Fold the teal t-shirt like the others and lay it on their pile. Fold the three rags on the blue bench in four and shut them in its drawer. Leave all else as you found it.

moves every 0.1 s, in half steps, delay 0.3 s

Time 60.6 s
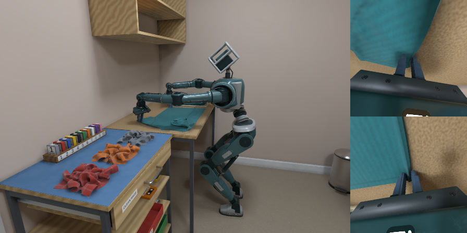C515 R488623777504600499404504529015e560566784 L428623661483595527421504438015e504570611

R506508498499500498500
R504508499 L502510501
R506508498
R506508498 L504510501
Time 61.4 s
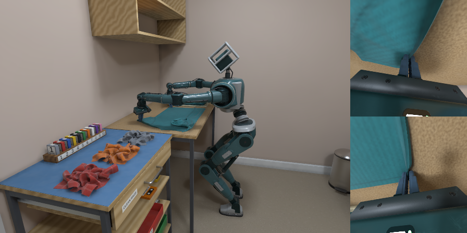C515 R489623776504600499404504529003e562566785 L429623662484595527421504438003e504569610

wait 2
R504502501500500500500 L504498499496506501500
R506496500501500502500 L510484497493512504500
R508488498501500504500 L515464495492516507500
R510480497502500506500 L520448496490520507500
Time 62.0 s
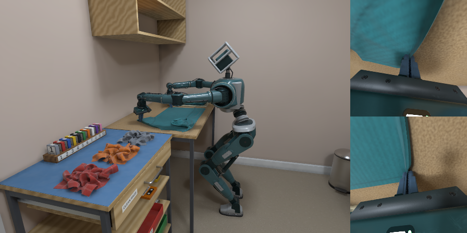C515 R489623776504600499404504529003e561566785 L429623662484595527421505439002e504570610

R511474496502500508500 L525440492488526508500
R513474496502500508500 L531438491486530509500
R515474495502502508500 L536440489486530508500
R517476495502502508500 L538446488484530509500e513464467
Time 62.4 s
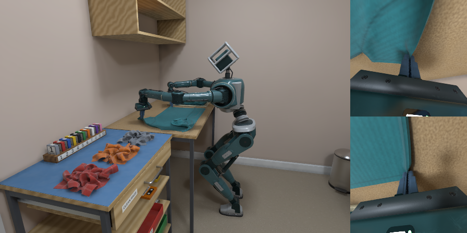C515 R491620776501600500404501529003e564564788 L432617661483596524415498447002e504566606

R517480495502500508500 L540452488486530508500
R517482495502500508500 L543458489487530506500
R521484494502500508500 L548462485487530504500
R523484493502500508500 L552462484486532502500
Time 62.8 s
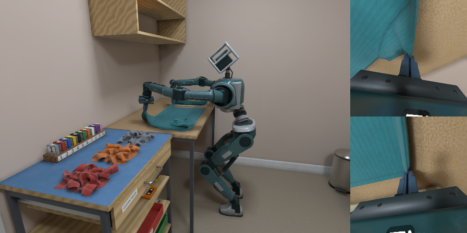C515 R495614775495600502405495530003e569562792 L440603659480597517406486470002e506559599

R525486494502500508500 L559462482487532500500
R527488494502500508500 L563464481487532500500
R529488491502500508500 L565470480487532500500
R527490492503500510500 L565476480487532500500e519482467
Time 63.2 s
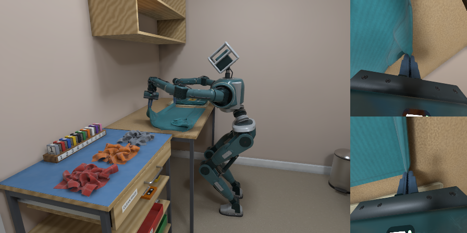C515 R499611773489599503405489530003e575561795 L450594656481597512402481494002e509555593

R527494492503500510500 L565484480487532500500
R527496492502500508500 L563490481487532500500
R527498492502500508500 L561498481490534501500
R525502492503500510500 L561506481492534502500
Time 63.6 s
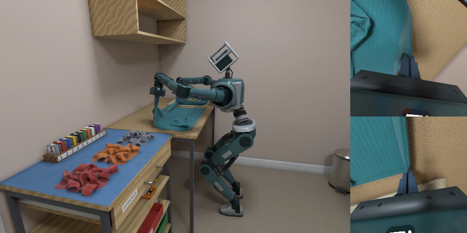C515 R505609772483598505406482529003e582560799 L464588652482598507403481518002e512551586

R525506492504500511500 L561516481494534502500
R525510492504500511500 L561522481494534500500
R525512494504500511500 L559526482494534500500
R524512495504500511500 L558530484494534502500
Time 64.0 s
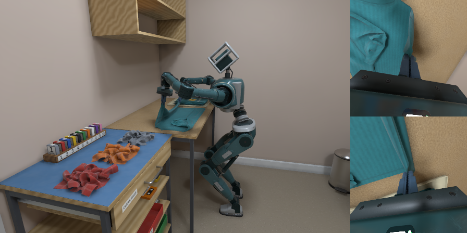C515 R511608770476597508408475529003e589561802 L477588648482598505411482542002e517551578

R523512493504500511500 L556532485494534502500
R521512494503500510500 L554534484494534500500e523508472
R521514494503500510500 L550538485494532500500
R519516494504500511500 L546540486496530501500
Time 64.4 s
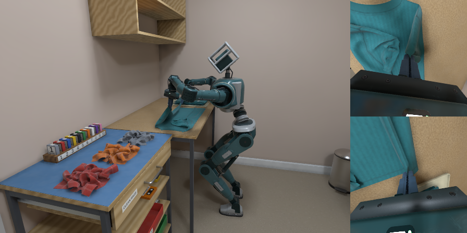C515 R516611769468594510410466528003e596562804 L490594644482598505425483564002e521555571

R519518494504500511500 L542548487496530501500
R519520494504500511500 L540552488496530501500
R518522497505500511500 L536554489494526502500
R513520496503500510500 L531550491496524501500
